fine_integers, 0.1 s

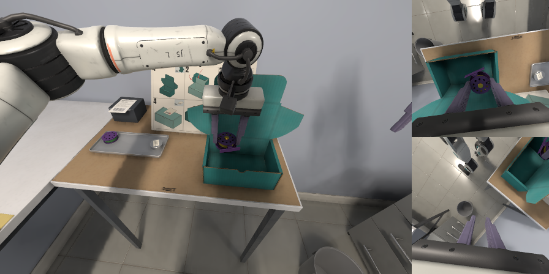R 465 -358 236, 0 0 -100, 83 55 0, 30. L 502 11 126, 17 1 -99, -6 100 0, 56. Head 10 41. Camera 153 14 436, 74 13 -66, 17 -99 0
46513,-35807,23608,-14860,-27676,46,2964,50216,1147,12591,-922,29677,99,5564,1694,7221

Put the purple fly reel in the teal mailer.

46508,-35810,23599,-14860,-27674,47,2964,50608,1215,10790,-934,29675,100,4896,1703,7222
